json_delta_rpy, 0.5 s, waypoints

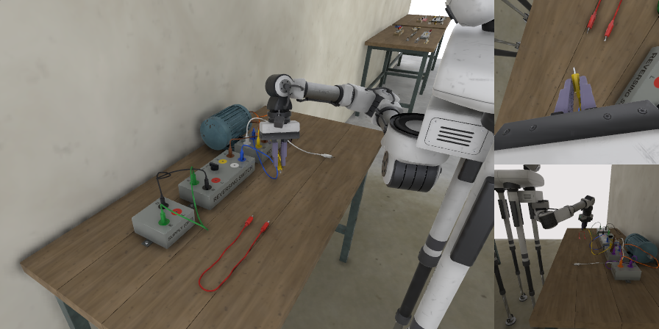R 585 -33 143, -17 22 -96, 78 62 1, 12. Base. Camera 229 742 646, 44 -73 -52, -85 -52 0

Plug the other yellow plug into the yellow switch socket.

{"arm": {"position": {"x": 39.8, "y": -12.1, "z": 61.1}, "rotation": {"roll": -14.0, "pitch": -10.3, "yaw": 14.8}, "grip": 0.00}}
